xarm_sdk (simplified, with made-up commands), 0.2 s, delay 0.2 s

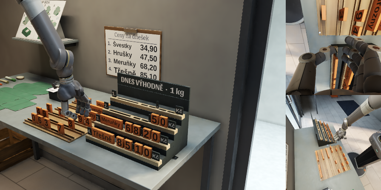R 489 -161 982, 18 7 -98, 95 24 19, 20, tips 0 -7 173, 30 39 178, 0 36 178, -30 37 178. Camera -56 -1275 1517, 61 71 -34, 76 -65 0
arm.set_servo_cartesian([489.0, -161.3, 981.5, 169.0, -1.1, 104.1])
arm.set_gripper_position(114)
arm.move_thumb(0.0, -7.4, 173.2)
arm.move_index(30.3, 38.8, 177.8)
arm.move_middle(0.0, 36.3, 177.9)
arm.move_ring(-30.3, 37.2, 178.5)

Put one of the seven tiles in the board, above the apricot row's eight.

arm.set_servo_cartesian([440.6, -92.6, 960.3, 169.8, -2.0, 104.0])
arm.set_gripper_position(111)
arm.move_thumb(0.0, -7.1, 173.1)
arm.move_index(30.3, 38.3, 178.4)
arm.move_middle(0.0, 36.4, 177.7)
arm.move_ring(-30.3, 36.9, 178.4)
